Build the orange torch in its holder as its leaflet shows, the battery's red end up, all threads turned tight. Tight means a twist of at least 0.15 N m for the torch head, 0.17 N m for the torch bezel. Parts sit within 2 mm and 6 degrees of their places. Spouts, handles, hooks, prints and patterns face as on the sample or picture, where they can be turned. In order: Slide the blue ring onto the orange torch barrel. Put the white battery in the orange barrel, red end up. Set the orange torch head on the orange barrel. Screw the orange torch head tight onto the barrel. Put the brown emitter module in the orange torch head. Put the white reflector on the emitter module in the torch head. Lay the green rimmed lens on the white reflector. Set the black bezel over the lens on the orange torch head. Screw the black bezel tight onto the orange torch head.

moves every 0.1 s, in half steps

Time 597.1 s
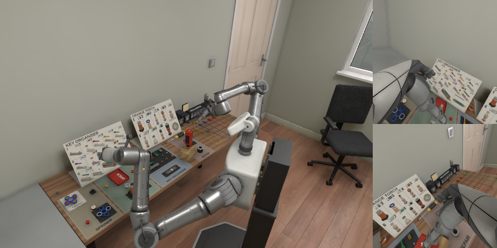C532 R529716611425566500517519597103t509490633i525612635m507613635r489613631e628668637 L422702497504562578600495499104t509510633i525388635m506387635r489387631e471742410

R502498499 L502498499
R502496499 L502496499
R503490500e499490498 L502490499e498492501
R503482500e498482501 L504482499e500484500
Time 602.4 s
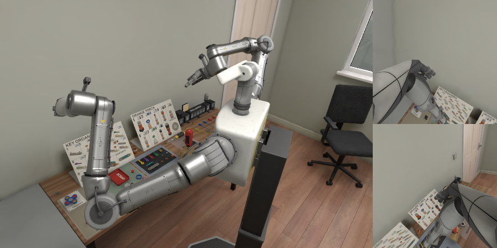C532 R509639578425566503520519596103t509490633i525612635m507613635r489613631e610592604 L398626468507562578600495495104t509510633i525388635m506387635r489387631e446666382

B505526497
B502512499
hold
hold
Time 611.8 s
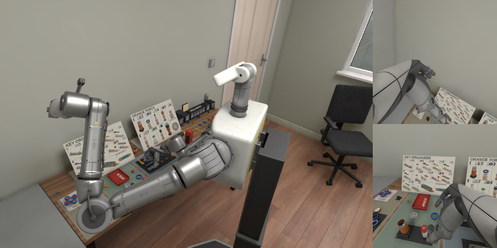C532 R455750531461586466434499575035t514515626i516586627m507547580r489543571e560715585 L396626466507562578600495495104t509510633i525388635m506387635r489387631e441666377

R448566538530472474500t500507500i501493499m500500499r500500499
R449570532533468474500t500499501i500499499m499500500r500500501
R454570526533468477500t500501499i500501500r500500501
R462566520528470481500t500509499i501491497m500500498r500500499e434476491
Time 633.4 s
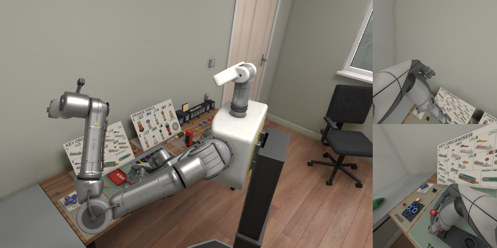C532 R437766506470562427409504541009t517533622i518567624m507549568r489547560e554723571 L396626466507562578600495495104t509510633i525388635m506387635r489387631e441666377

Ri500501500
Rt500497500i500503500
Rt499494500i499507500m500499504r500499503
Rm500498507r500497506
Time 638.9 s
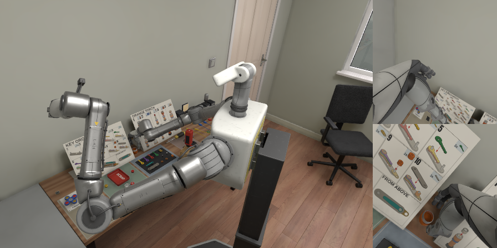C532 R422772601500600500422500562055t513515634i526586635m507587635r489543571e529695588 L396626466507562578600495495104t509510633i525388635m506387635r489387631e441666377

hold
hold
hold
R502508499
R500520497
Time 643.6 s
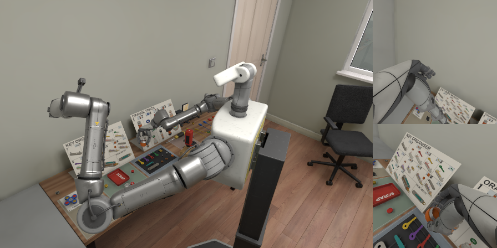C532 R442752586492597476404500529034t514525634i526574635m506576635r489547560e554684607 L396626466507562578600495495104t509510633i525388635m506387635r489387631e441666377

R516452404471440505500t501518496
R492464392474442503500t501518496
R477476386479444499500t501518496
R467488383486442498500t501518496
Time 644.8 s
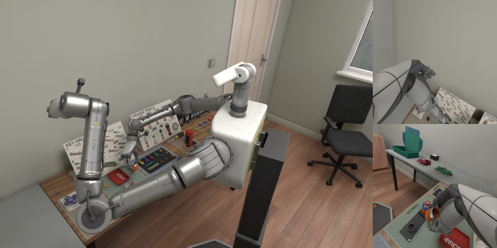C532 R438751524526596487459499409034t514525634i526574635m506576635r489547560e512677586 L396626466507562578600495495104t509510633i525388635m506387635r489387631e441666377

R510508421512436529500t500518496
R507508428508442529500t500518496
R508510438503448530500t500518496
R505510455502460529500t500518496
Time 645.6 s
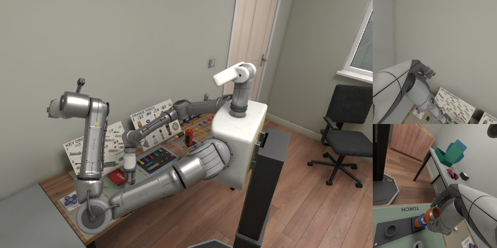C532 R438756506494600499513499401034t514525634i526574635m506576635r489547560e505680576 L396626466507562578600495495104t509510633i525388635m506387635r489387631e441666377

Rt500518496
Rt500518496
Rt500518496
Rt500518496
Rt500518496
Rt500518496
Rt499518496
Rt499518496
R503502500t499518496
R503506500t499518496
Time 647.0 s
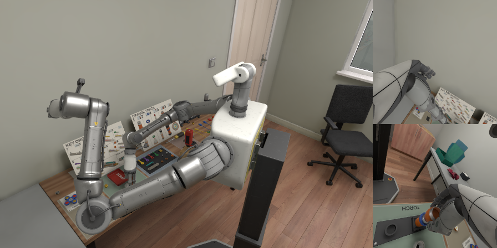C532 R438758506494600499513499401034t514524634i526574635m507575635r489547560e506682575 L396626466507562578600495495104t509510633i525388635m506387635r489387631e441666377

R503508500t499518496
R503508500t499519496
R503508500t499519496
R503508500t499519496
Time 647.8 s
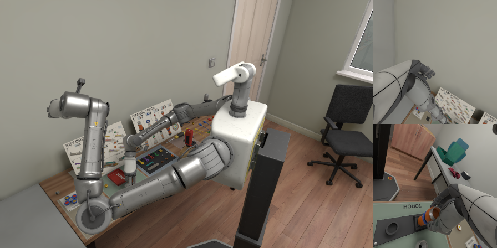C532 R437763506494600499513499401034t514524634i526574635m507575635r489547560e506685573 L396626466507562578600495495104t509510633i525388635m506387635r489387631e441666377

R504504502t499518496
Rt499519495i499493499
R503498500t499519495
Rt499519495
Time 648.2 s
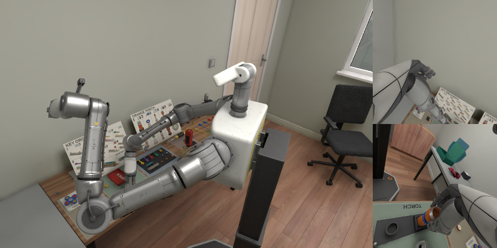C532 R438763506494600499513499401033t514525634i526574635m507575634r489547560e506685573 L396626466507562578600495495104t509510633i525388635m506387635r489387631e441666377

Rt499519495
Rt499518495
Rt499518495
Rt499519495
R504498502501504502500t499519496
R504500502501526502500t499519496
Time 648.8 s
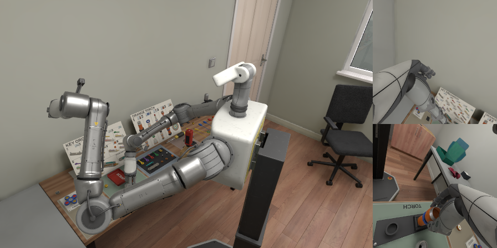C532 R438763506493600499512500401034t514524634i526573635m507575634r489547560e506685573 L396626465507562578600495495104t509510633i525388635m506387635r489387631e441666377

R504502502501552502500t499519496
R504502502501576502500t499519495e557544531
R504502499500594503500t498518495e576580516
R503500498500604503500t498518496m500490497
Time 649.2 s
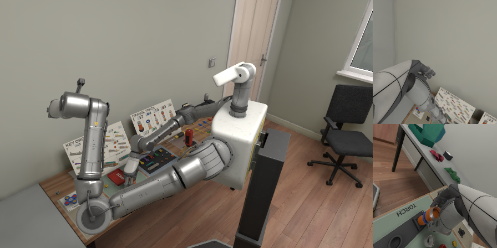C532 R438763506494600503462501407033t514525634i526574635m507576634r489547560e517693579 L396626465507562578600495495104t509510633i525388635m506387635r489387631e441666377

R503500498500608503500t498518496e584618455
R500502497500610503500t498518496
R500502500500610503500t498518496
R500500500502610503500t498518496
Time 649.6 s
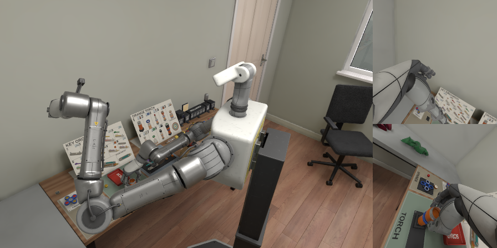C532 R437763506497600506412500453034t514525634i526574635m507576634r489547560e532716566 L396626466507562578600495495104t509510633i525388635m506387635r489387631e441666377

R501500502502610503500t498518496e512560386
R501500502501608502500t498518496
R501500502503606500500t498518496e481524378
R501500502503592500500t498518496
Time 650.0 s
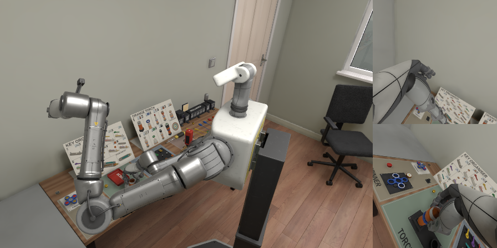C532 R437763506502600505408500538034t514525634i526574635m507576635r489547560e533726541 L396626466507562578600495495104t509510633i525388635m506387635r489387631e441666377

R503500500503574500500t499515497i499494499m500492498e468496423
R504500502503546500500t499506499i500498499m500497499e470488465
R504500502503520500500t500499500i500501500m499500500
R504500502502506499500m500501500e486492501
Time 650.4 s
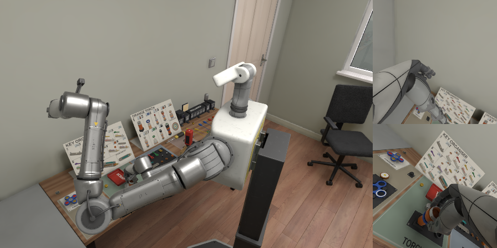C532 R437763506504600505427499568035t514524634i526575635m507577635r489547560e529726532 L395626466507562578600495495104t509510633i525388635m506387635r489387631e441665377

Rt500499500i500501500
Rt500499500
Rt500497500i500502500m500502500
Rt499494500i499508500m500507500r500499503
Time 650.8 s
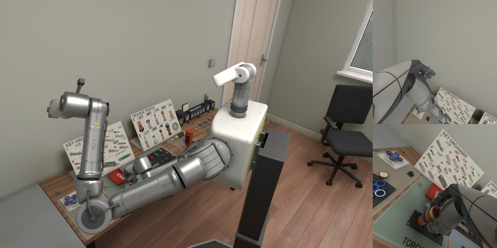C532 R437763506504600506428499569039t514522634i526577635m507578635r489547560e528725532 L396626466507562578600495495104t509510633i525388635m506387635r489387631e441666377

Rt499495500i499509500m500507500r500499505
Rt500498500i500505500m500504500r500499506
R501498502498492501500i500501500m499500500r500499506
R502498503491468505500i500499500m500499500r500499505
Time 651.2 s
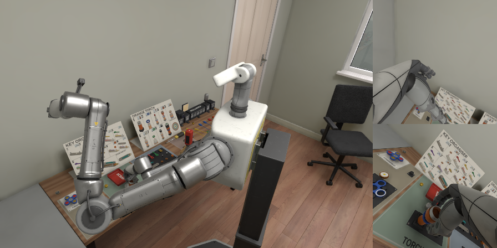C532 R437763506504600506426499567050t513518634i526584635m507584635r489545567e528725533 L396626465507562578600495495104t509510633i525388635m506387635r489387631e441666377

R504498505488442507500r500498504
R505498503491416505500e527488609
R504498502494398502500
R504496502497390500500
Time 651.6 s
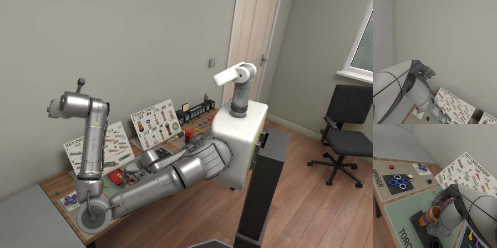C532 R437764506500600501402500517049t513518634i526584635m507584635r489543571e533723553 L396626466507562578600495495104t509510633i525388635m506387635r489387631e441665377

R503496500497388500500e477426623
R503496500497388500500
R502496503497390500500
R502494503496394498500
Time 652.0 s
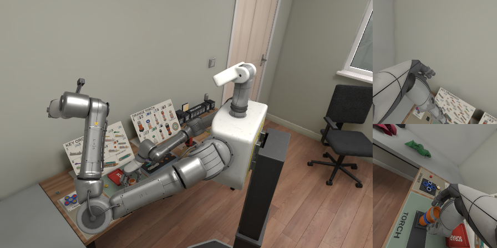C532 R437764506500600502420501440049t513518634i526584635m507584635r489543571e525705575 L396626466507562578600495495104t509510633i525388635m506387635r489387631e441666377

R501494504496398498500
R501494504497402500500
R501492504497404500500
R503492500499400498500
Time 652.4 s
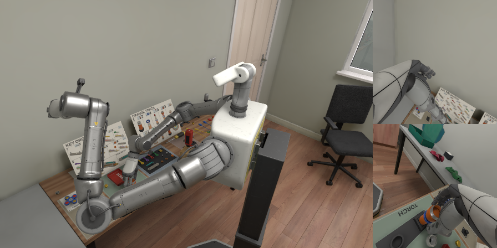C532 R437764507499600502480501402049t513518634i526584635m507584635r489543571e508684578 L395626466507562578600495495104t509510633i525388635m506387635r489387631e441666377

R502492496498392497500
R502494496498388497500
R503494498499388498500
R503494498500402497500
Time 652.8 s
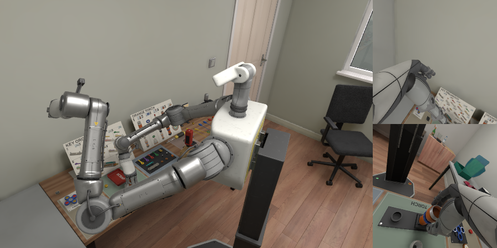C532 R437764507499600500556500417049t513518634i526584635m507584635r489543571e495681557 L395626466507562578600495495104t509510633i525388635m506387635r489387631e441666377

R504494499502422499500t500501500i500499500
R506494498502452499500t501504500i500496500m500496500
R506496501502482499500t501505500i500495500
R506496501502516499500t501505500i500495500m500495500
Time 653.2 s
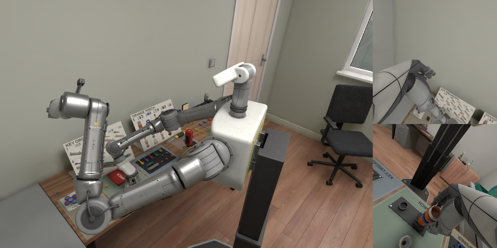C532 R437763506500600499582500443043t514521634i526580635m507581635r489543571e490680544 L396626465507562578600495495104t509510633i525388635m506387635r489387631e441665377

R505498503502546499500t501504500i500495500m500496500e513502543
R504498502501572502500t500499500i500495500m500496500
R504498502501594502500i500495500m500496500
R506496501498608501500t500504499i499498499m500499499e561516610
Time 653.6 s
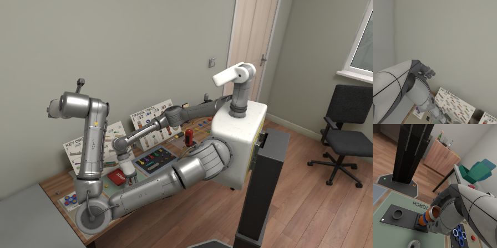C532 R437764506500600502547501412037t514522634i526575636m507576635r489543571e496682560 L396626466507562578600495495104t509510633i525388635m506387635r489387631e441666377

R501498502497612502500t501513498i499495499m499496499r500501498
R501498502497608502500t502519496i499493498m499493498r500500497
R504498499497600502500t501518496i499491498m500492498r500500497e567532562
R505498496498596501500t501517496i499489497m500490497r500500497e574564536
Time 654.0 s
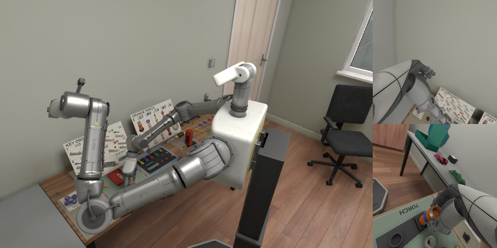C532 R437764507501600501471502404034t515526634i526575635m507576635r489544568e510685578 L396626466507562578600495495104t509510633i525388635m506387635r489387631e441666377

R505498496498596501500t501517496r500500497
R503496498498600504500t501517496r500500497
R502496499498606504500t501517496i498490498r500501497
R502496499501610504500t501517496r500501497
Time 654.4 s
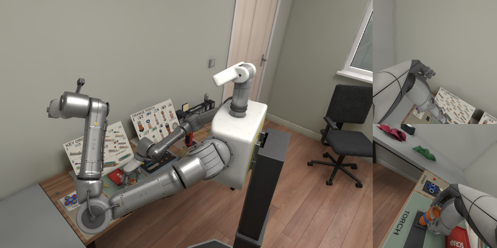C532 R437764506502600500415501448033t514525634i526574635m507576635r489544564e526706575 L396626466507562578600495495104t509510633i525388635m506387635r489387631e441666377

R502496499502610503500t501518496r500501497
R502496499502610503500t500518496
R500498500501610502500t500518496r500501498e501552385
R501496502501606502500t500518496
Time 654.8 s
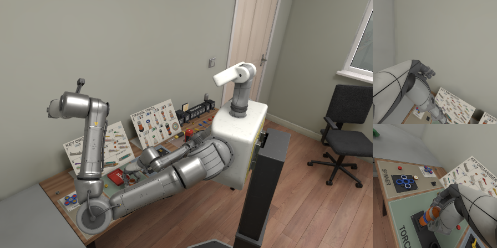C532 R437764506501600499403501525033t514525634i526574635m507576635r489545561e533723553 L396626465507562578600495495104t509510633i525388635m506387635r489387631e441666377

R503496500504588502500t500518496r500501499
R503496500504566502500t500512498i499494499m500495499e480506422
R503496500503538500500t500503500i500499500m500499500
R503496500501516502500t500499500i500501500m500501500r500499501
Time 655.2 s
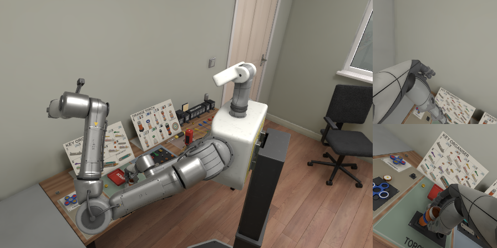C532 R437764506500600499426500567035t514525634i526575636m507576635r489546560e530725537 L395626465507562578600495495104t509510633i525388635m506387635r489387631e441665377

hold
Ri500501500
Rt500499500m500501500
Rt499497500i500504500m500504500
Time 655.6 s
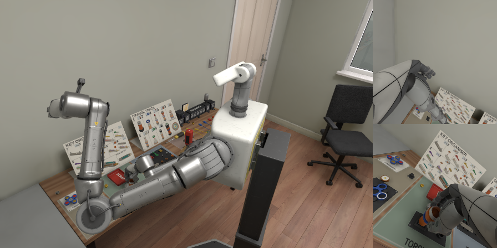C532 R437763506499600500427500569038t514523634i526577636m507578635r489545561e530726537 L396626466507562578600495495104t509510633i525388635m506387635r489387631e441665377

Rt499493500i499508500m500507500r500499504
Rt499495500m500505500r500499506
Rt500498500i499503500r500499506
R503498500500490500500r500499506
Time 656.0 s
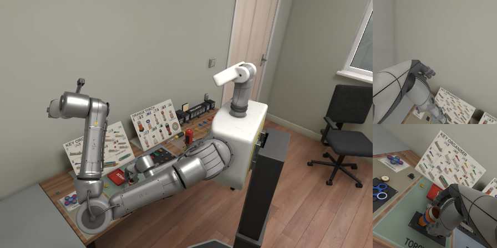C532 R437763506499600500427500568050t513518634i525584636m507583635r489544567e530725536 L396626466507562578600495495104t509510633i525388635m506387635r489387631e441665377

R503498500500466497500
R501496502500440497500
R502496503500414500500r500500501e509476602
R504498502498396501500
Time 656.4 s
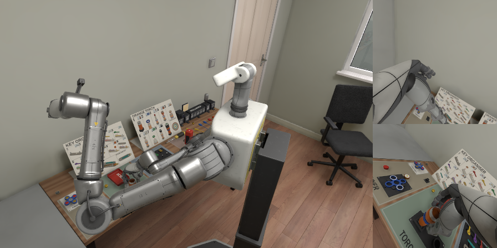C532 R437763506501600502403500525049t513518634i525584636m507583635r489543571e532723549 L396626465507562578600495495104t509510633i525388635m506387635r489387631e441665377

R505498503497388500500
R504498502497388500500e474420617
R503496500497388500500
R503496500496392498500
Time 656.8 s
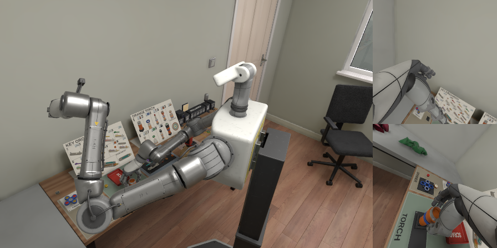C532 R437764506500600502416501446049t513518634i525584636m507584635r489543571e527708573 L396626466507562578600495495104t509510633i525388635m506387635r489387631e441666377

R502496503496396498500
R502496506496402498500e413376525
R501494507496408498500
R501494504498410497500
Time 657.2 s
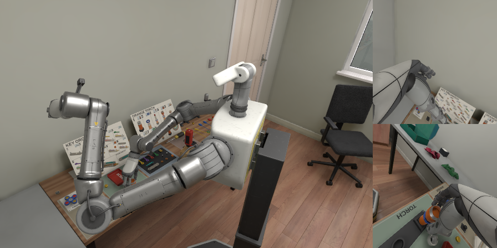C532 R437764507500600502471501404049t513518634i525584636m507584635r489543571e511684580 L395626466507562578600495495104t509510633i525388635m506387635r489387631e441666377

R503494500499404498500
R505494496498394497500
R503494498498390497500
R503494498498388497500
